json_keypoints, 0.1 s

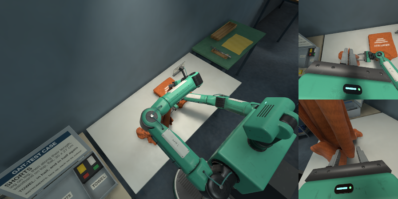R 659 -88 937, 0 93 -38, 100 0 -1, 52. L 621 -75 1376, 69 19 -70, -12 -93 -36, 4. Base. Camera 182 487 2240, 44 -36 -82, -68 -73 -4
{"right": {"points": [659.1, -199.1, 982.4, 623.2, -87.7, 937.7, 695.5, -88.1, 937.1]}, "left": {"points": [538.1, -97.4, 1459.8, 619.1, -86.2, 1371.1, 621.9, -63.7, 1379.9]}, "base": [0.0, 0.0, 0.000]}

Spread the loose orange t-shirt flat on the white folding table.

{"right": {"points": [659.0, -193.6, 980.2, 622.9, -82.4, 935.0, 695.2, -82.7, 934.3]}, "left": {"points": [537.8, -97.8, 1460.0, 619.2, -84.5, 1372.2, 621.4, -66.0, 1379.4]}}
